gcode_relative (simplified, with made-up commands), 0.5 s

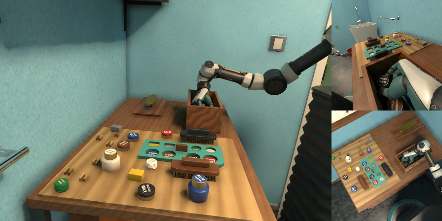R 505 -205 61, -44 49 -75, 75 66 -1, 18, tips 16 23 125, 15 67 125, 7 45 63, -10 43 56, -22 42 51. Base. Camera 661 741 395, 4 -95 -32, -100 -6 5

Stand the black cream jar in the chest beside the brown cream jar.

G91 G1 X-0.2 Y2.6 Z0.3 A0.0 B0.0 C0.0 S2.7
